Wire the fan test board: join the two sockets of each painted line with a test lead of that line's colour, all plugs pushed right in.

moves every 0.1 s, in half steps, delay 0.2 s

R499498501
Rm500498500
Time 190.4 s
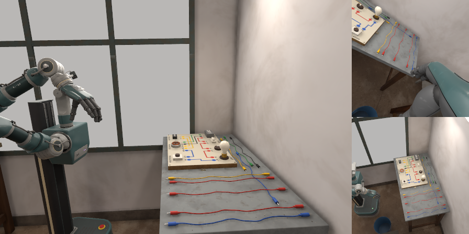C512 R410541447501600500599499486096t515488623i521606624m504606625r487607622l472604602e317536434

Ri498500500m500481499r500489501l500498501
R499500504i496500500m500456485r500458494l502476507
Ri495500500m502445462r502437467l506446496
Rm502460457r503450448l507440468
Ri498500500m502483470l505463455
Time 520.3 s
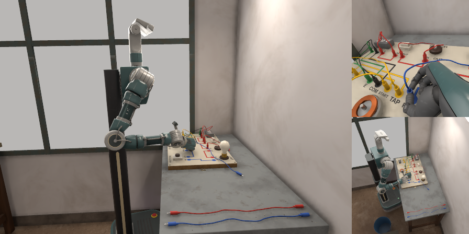C512 R515618557483568572597500523001t517535607i518557609m507546562r490543556l478542550e424579486

Rt501513493i500487492
R501500504499500499500t501515491i498487491
R501500504489500497500t501511494i498490493r500500499
R500500503476500493500
R499502501469502492500e493504516
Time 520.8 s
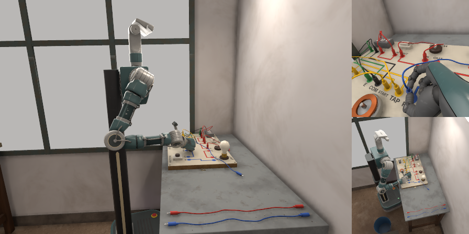C512 R514618557483568571597500523001t517535606i522557609m507546562r490543556l478542550e423579486

R499502501467502493500i502489494e500504508
R499502501467500493500t502512493i503488493
R500504500467500493500t502514492i503486492e503506514
R499502501467500493500t502516491i502484490e507506507
R501500501469500492500t501514493i499487492e513506501
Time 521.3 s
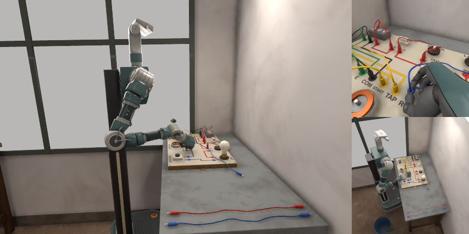C512 R514619556488584552597500523001t517535606i519558609m507546562r490543555l478542550e423580490

R500502500477500495500t502516491i502485490
Rt502517490i502483489e504502499
Rt503519489i503481488
hold
Rt503520487i504480486l500499501
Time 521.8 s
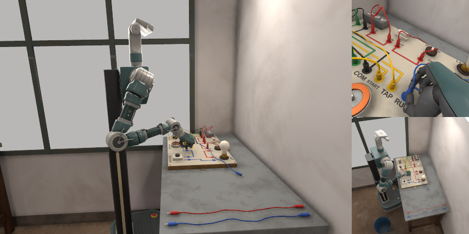C512 R515619556493594533597500522001t517535606i519558609m507546562r490543555l478542550e424581492

R499506501t503524483i505477482
R499508501
R497512500i505476482
R497516500
R497516500
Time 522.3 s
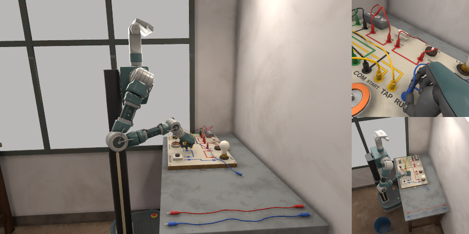C512 R515619556493594533597500523001t517536606i519558609m507546562r490543555l478542551e425581491

R497516500
hold
hold
hold
R499508501t502516491i503484490
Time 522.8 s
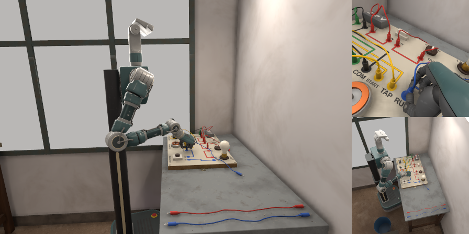C512 R515620555493594534597499523001t517536606i519558609m507546562r490543555l478541551e424581491

R499500501t500503499i500497499
Rt500499500i500501500
R500498503497500500500t500498500
R497490506479500496500t500498500i500502500e513508507
R497482509460502492500t500497500i500502500e530514509
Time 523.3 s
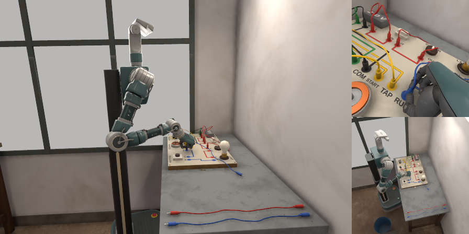C512 R515620555492594533597500523002t517535606i518559609m507546562r490543555l478541551e425581491

R497482506467502493500t500494501i499507499m500499503r500498502l501499502e526512508
Rt500496500i499506499m500499506r500499503l500499503e511504503
Ri499503499r500498507l501497504
Rm500500506r500500505l501499505
Ri500499500m500500505r500499503
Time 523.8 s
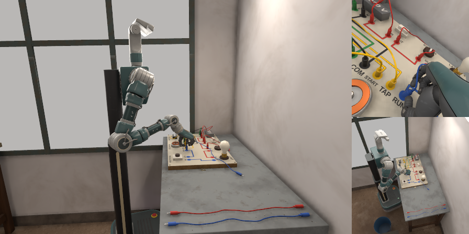C512 R515618555496599513598501522011t517529607i518566608m507544567r490542558l478540553e428584493

R500500503m500499505r500500502l500501503
Rt500503500i500497500r500499504l500500503
R500502503t501505500i501495500
R500502503500498497500i501495500
Rt500503500i501495500
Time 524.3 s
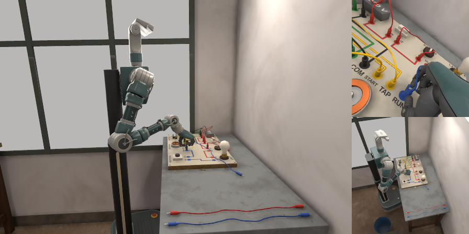C512 R515618555496599514598501522008t517530606i518564608m507543574r490540565l478539559e429584493

R500500503i501495500
Rt500501500i501495500
Rt500502500i500499500
Rt501504498i501494497r500500499l500500499
Rt502514492i503485491m500500497r500500497l500500497
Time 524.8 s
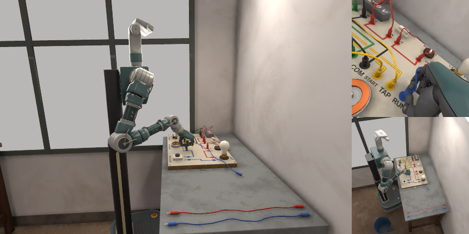C512 R515618556497599514597500523001t518534607i519557609m507543574r490540566l478539560e429583493

Rt503522485i504478484l501500497
Rt503525483i505477482m500500497r500500497
Ri506477482m500500497r500500497l501501498
Ri505476481m500500497l501501498
Rt503525482m500500497r500500497l500500498
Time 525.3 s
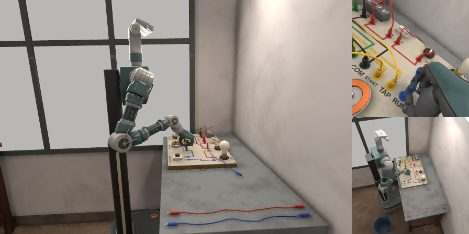C512 R515618556497599514597500523001t518534607i519556609m507543570r490540562l479539557e429583493

R499506501t504526482m500500497r500500497l500500498
R497510503499502501500
R496512501m500500497r500501498l500501498
R496516501
R497518500
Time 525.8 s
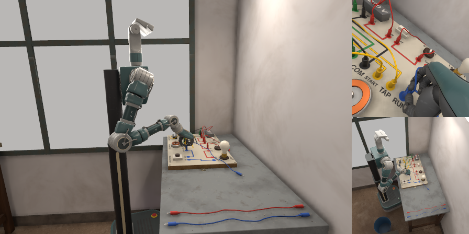C512 R515618556497599514598500522001t518534607i519556609m507544566r491540559l479540553e428583493

R497522500m500501498r499501498l500501498
R497524500
R497526500
R497526500i505476482m500501500r500502499
hold
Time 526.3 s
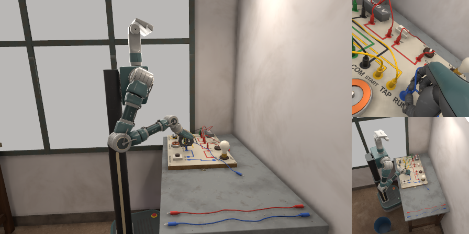C512 R514618556498599514598499522001t518534607i519556608m507544563r490542556l478542551e428583493

R497524500
hold
hold
R497508500t503526483i505476483
R499500501t501519489i503484489m500499503r500498502l500499501
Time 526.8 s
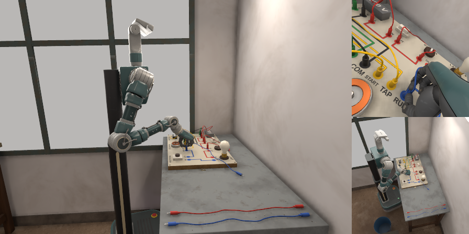C512 R515619556497599514598499522002t518534607i519556608m507545563r490543555l478542551e428583493

R499498501t500506496i500498496m500499506r500499503l501498505
R499496499t499496499i499507499m500498509r500498506l501497506
R500492494t500495499i499509499m499499508l501499507
R501484490t500493501i499509501m500499504
R507472484500498500500t500497500i500503500m500500502r500500502
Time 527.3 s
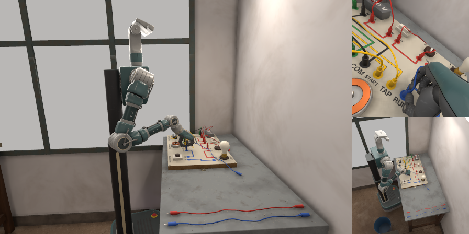C512 R515619555496599513598501522003t518533606i518560607m507543571r490541560l479539556e428584494

R515460479499498499500r500500502l500500501
R532446473493496496500i500499500r500500502
R549436470487494493500r500500502
R572432466481490488500r500500502
R587434462477488486500
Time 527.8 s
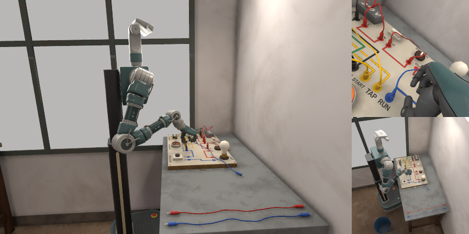C512 R520608549498599510597499524010t518529606i518565607m507543574r490541564l479539559e433584490

R598442453474486486500
R601450448474486486500
R602458438474488486500
R601468431474490486500
R598482425474490486500
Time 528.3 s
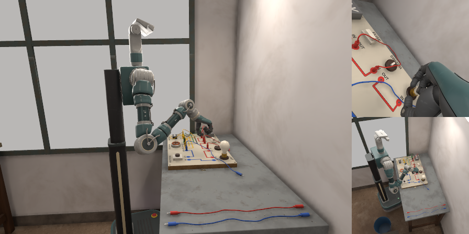C512 R545593536510599490593494536010t518529606i518565608m507543574r490541565l479539559e461585484

R595492419476490488500
R588508412477492489500
R579522410476492490500
R568542410476492490500
R554558410477492492500
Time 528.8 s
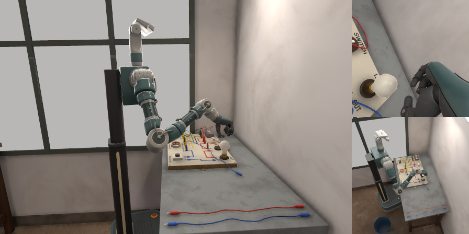C512 R571591514522593470589494545010t518529606i518565608m507543574r490541566l479539559e477576473

R533578417477494492500
R513592426479494493500
R496596443482494493500
R485586458483496495500
R483566475487498496500
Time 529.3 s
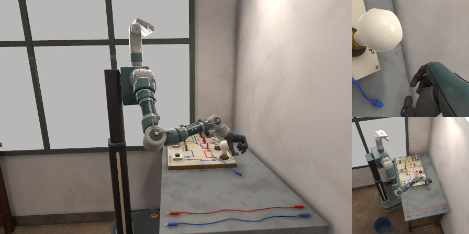C512 R582609491529584453586499552010t518529606i518565608m507543574r490541566l479539559e475571465

R486544486493498499500
R490522496
R493508499499500499500
hold
hold
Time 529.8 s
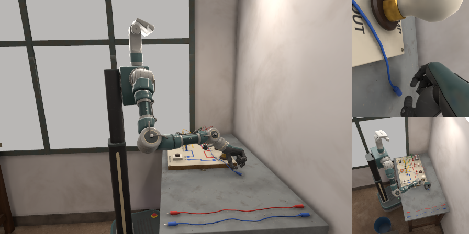C512 R579622485532579448585501553010t518529606i518565608m507543574r490541566l479539559e469573466

hold
hold
R497496503
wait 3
R496508501500492500500
R494516500500484500500
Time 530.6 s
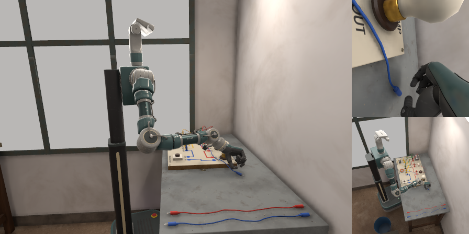C512 R579621485532579448585501553010t518529606i518565608m507543574r490541566l479539559e468573466

R493524499501482499500
R493528499501484499500
R494528500
R497524500500496500500
R499518504
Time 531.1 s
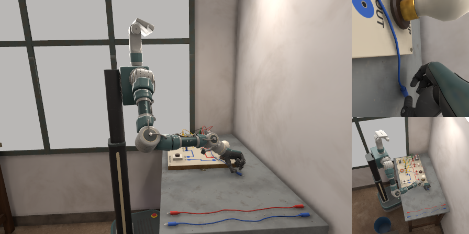C512 R578626485538579452578500563010t518529606i518565608m507543574r490541566l479539559e467570463

R499512501
hold
R497504500
Rt500500501
Ri500500501
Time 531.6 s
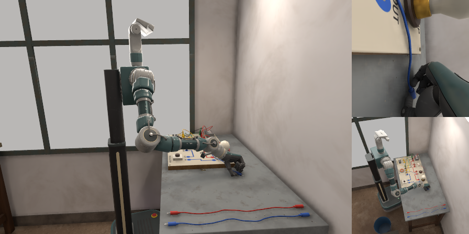C512 R578630485539579453577500564010t517529606i518565607m507543574r490541566l479539559e468571464

Rt500502501i500498501
R497502500t500505501i500496501
R497500500497502500500i500495500
Ri501495500
Ri501495500
R497500500500500500500t501501500i501495500
Rt500499500i500495500
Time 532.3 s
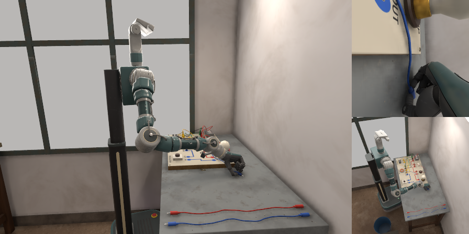C512 R578630485539579452577500563003t517534607i518561608m507543574r490541566l479539559e467571464

Rt500501498i500498498
Rt501505496i501495496m500500497r500500497l500500498
Rt501509495i501493495l501500497
Rt501505498i501496498m500500497r500500497
Rt500503499m500500497r500500497l501501497
